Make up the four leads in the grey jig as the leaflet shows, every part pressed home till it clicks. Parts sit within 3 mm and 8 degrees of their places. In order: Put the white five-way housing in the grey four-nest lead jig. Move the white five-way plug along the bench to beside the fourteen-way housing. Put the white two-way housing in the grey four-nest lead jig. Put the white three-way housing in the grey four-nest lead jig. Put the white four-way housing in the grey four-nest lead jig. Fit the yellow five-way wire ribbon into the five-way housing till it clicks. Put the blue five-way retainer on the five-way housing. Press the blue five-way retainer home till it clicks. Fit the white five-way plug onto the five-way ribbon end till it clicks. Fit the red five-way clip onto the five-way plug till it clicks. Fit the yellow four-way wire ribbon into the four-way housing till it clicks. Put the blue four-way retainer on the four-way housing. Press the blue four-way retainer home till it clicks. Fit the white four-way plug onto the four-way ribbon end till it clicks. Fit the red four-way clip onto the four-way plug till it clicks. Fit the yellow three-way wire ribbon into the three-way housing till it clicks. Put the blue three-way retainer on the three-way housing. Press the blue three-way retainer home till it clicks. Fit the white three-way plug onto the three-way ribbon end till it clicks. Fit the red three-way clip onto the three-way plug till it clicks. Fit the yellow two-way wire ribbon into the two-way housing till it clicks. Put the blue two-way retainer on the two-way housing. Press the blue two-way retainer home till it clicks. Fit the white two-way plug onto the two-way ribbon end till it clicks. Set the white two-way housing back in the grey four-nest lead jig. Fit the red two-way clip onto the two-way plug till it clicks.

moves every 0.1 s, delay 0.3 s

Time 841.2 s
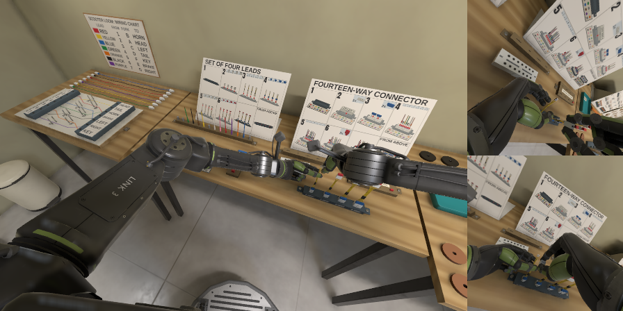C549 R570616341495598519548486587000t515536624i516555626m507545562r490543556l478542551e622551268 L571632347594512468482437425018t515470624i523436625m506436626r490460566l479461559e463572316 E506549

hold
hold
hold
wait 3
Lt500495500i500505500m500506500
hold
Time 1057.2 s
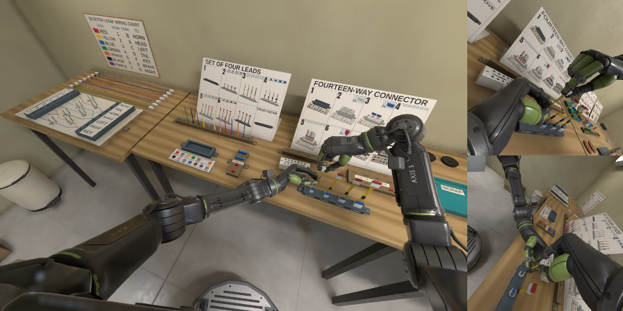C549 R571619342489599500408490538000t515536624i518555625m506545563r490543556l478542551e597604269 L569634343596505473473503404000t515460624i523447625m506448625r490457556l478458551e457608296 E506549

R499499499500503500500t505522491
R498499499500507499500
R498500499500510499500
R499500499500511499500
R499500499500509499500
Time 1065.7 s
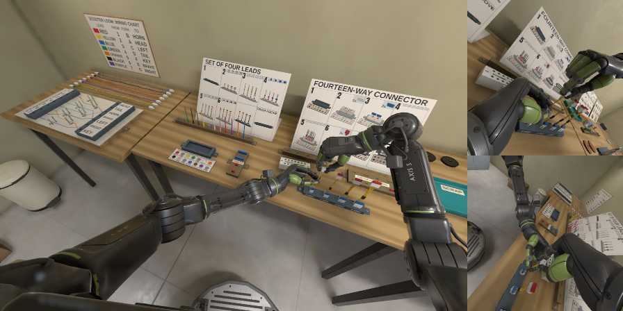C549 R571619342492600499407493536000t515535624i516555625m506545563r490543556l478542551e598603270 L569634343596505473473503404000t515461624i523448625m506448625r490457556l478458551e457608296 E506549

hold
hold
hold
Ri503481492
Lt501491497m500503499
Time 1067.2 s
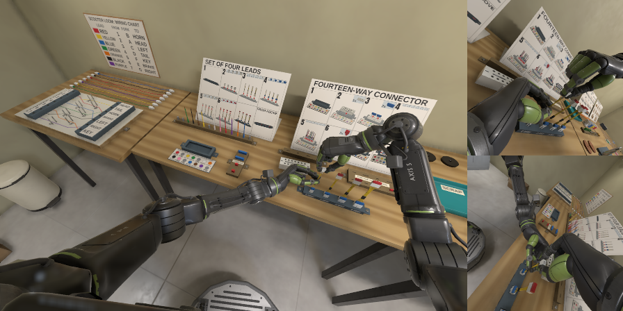C549 R571619342492600499407493536000t517535624i518555625m506545563r490543556l478542551e598603270 L569634343596505473473503404000t515460624i523448625m506448625r490457556l478458551e457608296 E506549

Rt496519493
hold
hold
hold
Rt498518493i504481492
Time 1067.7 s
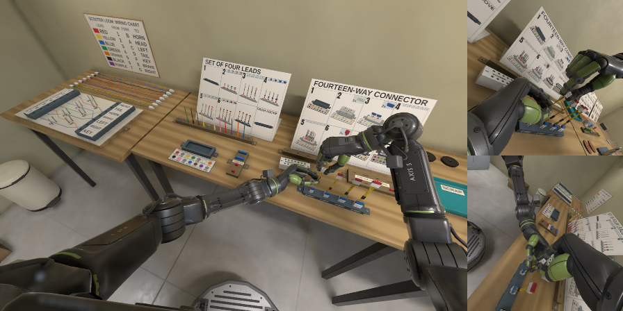C549 R571619342492600499407493536000t521536624i516556625m506545563r490543556l478542551e598603270 L569634343596505473473503404000t515460624i523448625m506448625r490457556l478458551e457608296 E506549

hold
Rt499518493i500479491
Rt506517494i492481491
Rt507515495i494484493
Ri500480491
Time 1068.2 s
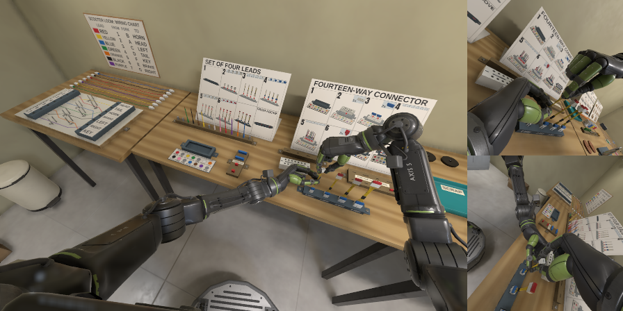C549 R571619342492600499407493536000t512539623i528552625m506545563r490543556l478542551e598603270 L569634343596505473473503404000t515460624i523448625m506448625r490457556l478458551e457608296 E506549

hold
hold
Rt507517494i499482492
hold
hold
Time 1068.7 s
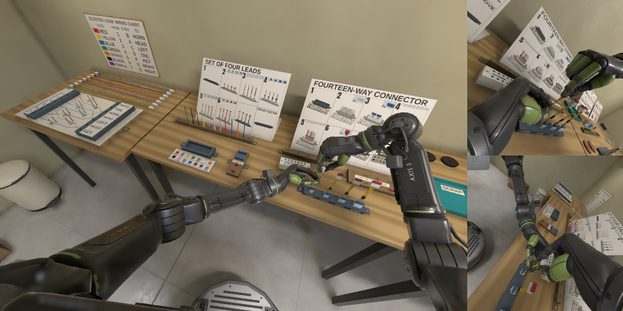C549 R571619342492600499407493536000t509537623i521554625m506545563r490543556l478542551e598603270 L569634343596505473473503404000t515460624i523448625m506448625r490457556l478458551e457608296 E506549

Rt507518494i504480491
hold
Rt505518493
hold
hold
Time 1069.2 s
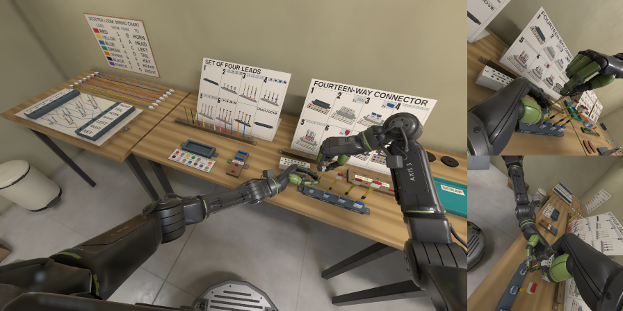C549 R571619342492600499407493536000t508536623i516555625m506545563r490543556l478542551e598603270 L569634343596505473473503404000t515460624i523448625m506448625r490457556l478458551e457608296 E506549

hold
Rt507518494
hold
hold
hold
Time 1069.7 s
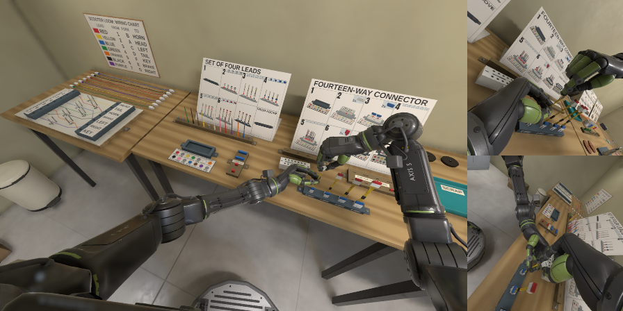C549 R571619342492600499407493536000t504536622i517552625m506545563r490543556l478542551e598603270 L569634343596505473473503404000t515460624i523448625m506448625r490457556l478458551e457608296 E506549

hold
hold
R499496499t512514497i502490495 Lt502491497i499504499m500505498
R499494499t517511499i501494498
Rt516507500i500498499
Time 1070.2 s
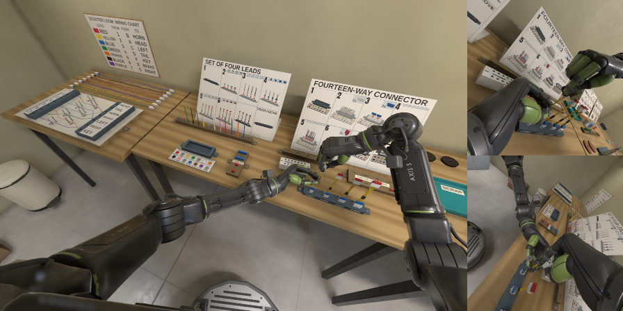C549 R571619342492600499407493536000t499539620i518546622m506545563r490543556l478542551e598603270 L569634343596505473473503404000t515460624i523448625m506447625r490457556l478458551e457608296 E506549

Rt508499501i499504502
Rt507494505i498511506m500499512r500497510l501497508
hold
Rt507496504i498509504m500500509l501498507
hold
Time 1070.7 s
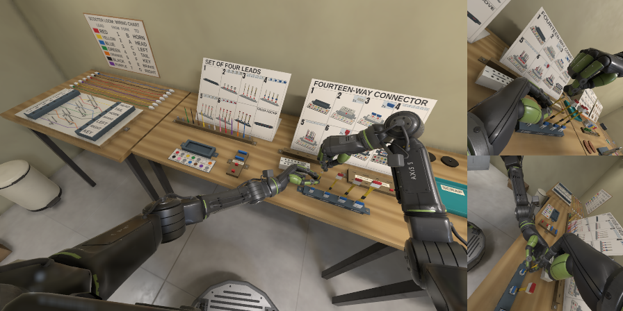C549 R571618342492600499407493536000t508547620i519540620m506544563r490543556l478542551e598602270 L569634343596505473473503404000t516460624i523448626m507448625r490457556l478458551e457608296 E506549

hold
Ri500506502
Rt507496502
Rt506496502
Ri500507502
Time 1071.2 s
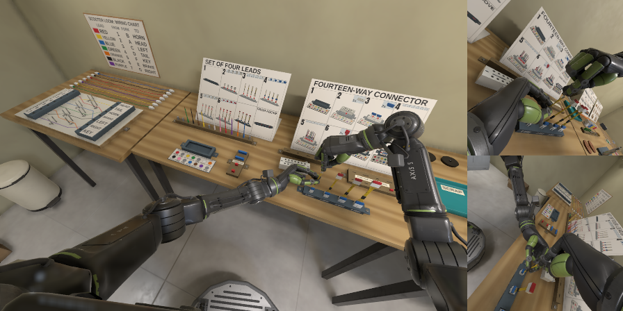C549 R571618342492600499407493536000t507547622i518545623m506544574r490540566l479539560e598602270 L569634343596505473473503404000t516460624i523448626m507448625r490457556l478458551e457608296 E506549

Rt505495501
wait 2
Rt505497501i501507502
Ri501506502m500500499l500500499
Rt504498501r500500499
Rm500500498
Ri501506502r500500498l501501499
hold
Rt503498501
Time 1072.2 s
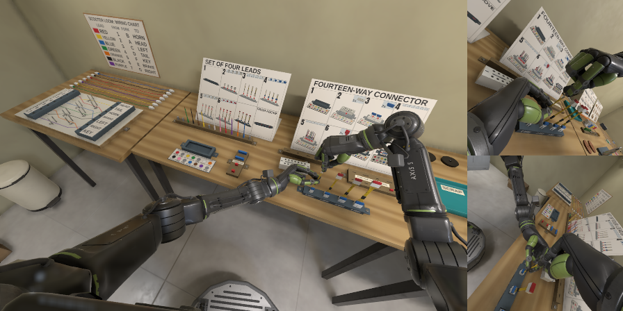C549 R571618342492600499407493536000t509546621i520543623m506544572r490540564l479539558e598602270 L569634343596505473473503404000t516460624i523448626m507448625r490457556l478458551e457608296 E506549

hold
Rm500500499
hold
Ri501507503
Rt502497501
hold
Rt502499500i501502501l500500499
R499493499t502498500i501502500
R499484499t502492501i500507502m500500501r500500501l500500501e509489503
R499480503501501499500t501485502i498515502m500500503r500500502e511485506
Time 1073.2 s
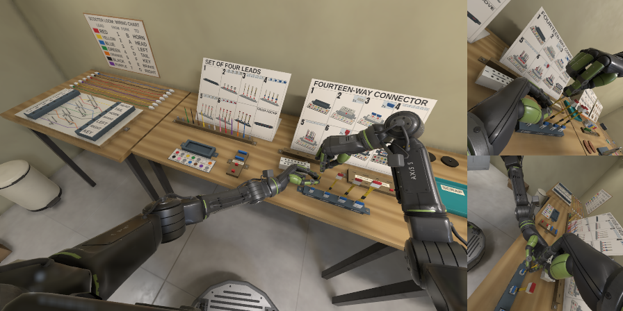C549 R571618342492600499407493536000t509544622i521549625m506544571r490540564l479540558e598602270 L569634343596505473473503404000t516460624i523448626m507448625r490457556l478458551e457608296 E506549

R500482510502502498500t501485502i498517502
R501496521503502498500t501490501i498513500l500500501
R502515534504503497500t502496500i498508499
R502526543505504495500t502499500i498502499
R502528545505504495500i498499499
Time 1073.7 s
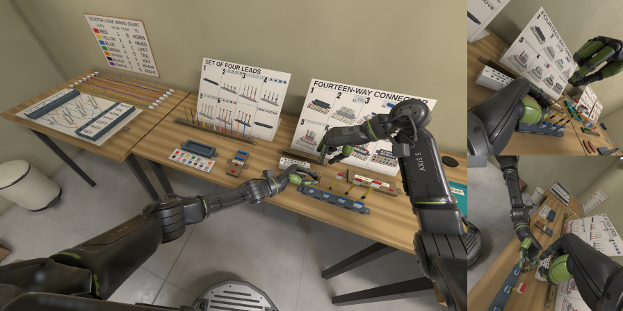C549 R571611346494600501407494537008t511530624i520562628m506544574r490540566l479540559e601597272 L569634343596505473473503404000t516460624i523448626m507448625r490457556l478458551e457608296 E506549

R503527544505503495500
R503527541505504495500t501501500i498499499
R502526529505503495500
R500526513i499500500
R499523502502501498500t501500501
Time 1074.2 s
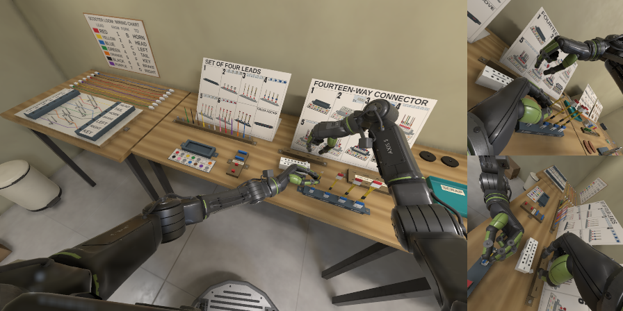C549 R574625369502600508410498543012t513528624i517565626m506544574r490540566l478539559e593592284 L569634343596505473473503404000t516460624i523448626m507448625r490457556l478458551e457608295 E506549

R499520498t501500501i499500500
R500513498
R499505499
hold
hold
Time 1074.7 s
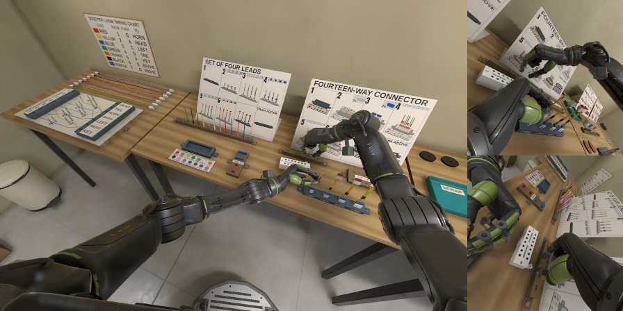C549 R574639375506599511411501545011t514528625i515565626m506544574r490540566l478540559e588592288 L569634343596505473473503404000t516460624i523448626m507448625r490457556l478458551e457608295 E506549

hold
R499499498
hold
Lt501492497i499504498m499505497
hold
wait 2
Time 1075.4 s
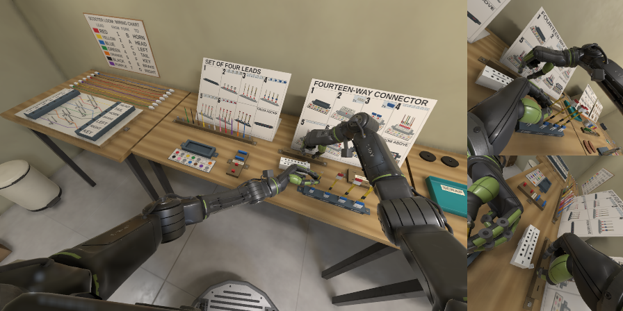C549 R574639375506599511411500545011t514528625i515565626m506544574r490540566l478540559e588593288 L569634343596505473473503404000t516460624i523448626m507448625r490457556l478458551e457608295 E506549

hold
hold
hold
R500503498
R501508498501500500500
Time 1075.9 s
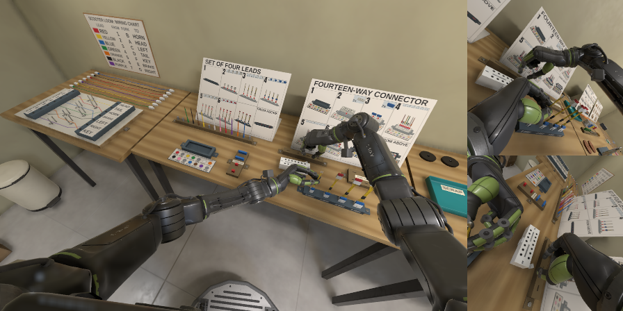C549 R574639375506599511411500545011t514528625i515565626m506544574r490540566l478540559e588593288 L569634343596505473473503404000t516461624i523448625m506448625r490457556l478458551e457608295 E506549

R500511498
R499510498
R499510498
R499509498
R499505499
